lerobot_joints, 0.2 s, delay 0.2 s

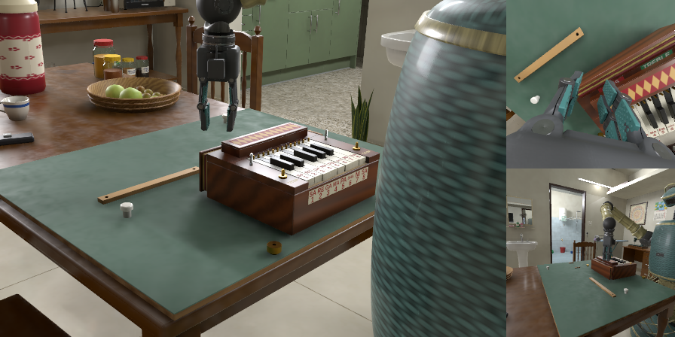R joints 133 30 48 112 121 64 109, 670 -96 167, 0 0 -100, -75 -66 0, 38. Torso joints 507. Base. Camera -169 682 508, 64 -68 -36, -72 -70 3
{"j1.pos": 133.0, "j2.pos": 30.5, "j3.pos": 47.8, "j4.pos": 111.8, "j5.pos": 120.7, "j6.pos": 64.1, "j7.pos": 109.0, "grip.pos": 34, "t1.pos": 506.8, "forward.pos": 0.0, "left.pos": 0.0, "turn_left.pos": 0.0}

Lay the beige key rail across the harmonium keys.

{"j1.pos": 127.6, "j2.pos": 19.0, "j3.pos": 46.1, "j4.pos": 97.8, "j5.pos": 125.9, "j6.pos": 60.7, "j7.pos": 131.8, "grip.pos": 34, "t1.pos": 507.3, "forward.pos": 0.2, "left.pos": 0.0, "turn_left.pos": 0.0}
